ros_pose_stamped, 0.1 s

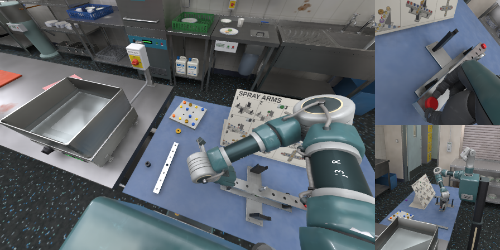R 301 -72 78, 0 -1 -100, 38 -93 1, 10, tips 17 28 124, 16 61 125, 7 45 62, -10 43 56, -22 42 51. Base. Head 18 54. Camera 123 20 646, 56 18 -81, 30 -95 0
pose: {position: {x: 0.3006, y: -0.0723, z: 0.0777}, orientation: {x: 0.981, y: 0.193, z: 0.000, w: 0.004}}
gripper: {position: 0.0095}
thumb: {thumb_x: 0.0167, thumb_y: 0.0284, thumb_z: 0.1242}
index: {index_x: 0.0161, index_y: 0.0609, index_z: 0.1255}
middle: {middle_x: 0.0069, middle_y: 0.0451, middle_z: 0.0624}
ring: {ring_x: -0.0099, ring_y: 0.0429, ring_z: 0.0556}
little: {little_x: -0.0218, little_y: 0.0418, little_z: 0.0505}
base: {forward: 0.0000, left: 0.0000, turn_left: 0.000}
head: {pan: 0.306, tilt: 0.937}

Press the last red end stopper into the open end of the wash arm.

pose: {position: {x: 0.3011, y: -0.0722, z: 0.0777}, orientation: {x: 0.981, y: 0.193, z: 0.000, w: 0.004}}
gripper: {position: 0.0000}
thumb: {thumb_x: 0.0172, thumb_y: 0.0314, thumb_z: 0.1237}
index: {index_x: 0.0161, index_y: 0.0579, index_z: 0.1250}
middle: {middle_x: 0.0069, middle_y: 0.0451, middle_z: 0.0623}
ring: {ring_x: -0.0100, ring_y: 0.0431, ring_z: 0.0553}
little: {little_x: -0.0214, little_y: 0.0418, little_z: 0.0505}
